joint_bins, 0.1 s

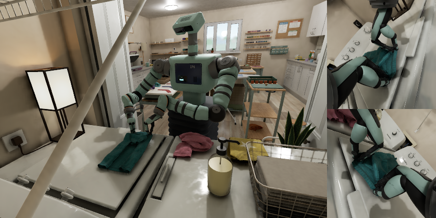R joints 23 39 -25 110 69 -76 19, 457 -163 27, 7 6 -100, 73 67 9, 0, tips 13 27 105, 18 38 104, 5 37 104. L joints 49 14 -66 102 39 -102 100, 414 -77 26, 12 -3 -99, -96 27 -13, 0, tips 13 -30 105, 18 -41 105, 2 -38 104. Torso joints 344. Base. Camera 1013 470 470, -76 -55 -35, -57 82 -6

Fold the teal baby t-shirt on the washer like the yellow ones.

128 128 128 128 128 128 128 0 128 128 128 128 128 128 128 128 128 128 128 128 127 128 128 128 1 128 128 128 128 128 128 128 128 128 128 128 128 128
